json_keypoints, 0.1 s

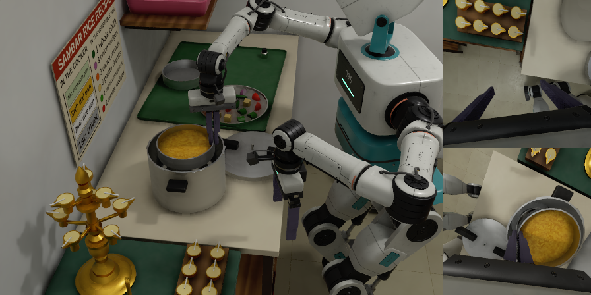R 526 -42 186, 0 0 -100, 100 -4 0, 4. L 390 275 158, 0 0 -100, 0 -100 0, 128. Base. Camera 684 1256 1190, -11 -78 -62, -99 16 -3
{"right": {"points": [525.5, -42.1, 305.8, 513.9, -41.7, 185.7, 537.6, -42.7, 185.8]}, "left": {"points": [389.9, 275.3, 277.9, 389.9, 201.1, 158.0, 389.8, 349.1, 157.8]}, "base": [0.0, 0.0, 0.000]}

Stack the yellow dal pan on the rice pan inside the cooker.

{"right": {"points": [522.9, -42.1, 264.7, 515.6, -41.8, 144.5, 535.5, -42.6, 145.0]}, "left": {"points": [389.6, 275.2, 278.1, 389.7, 201.1, 158.2, 389.6, 349.1, 158.0]}}
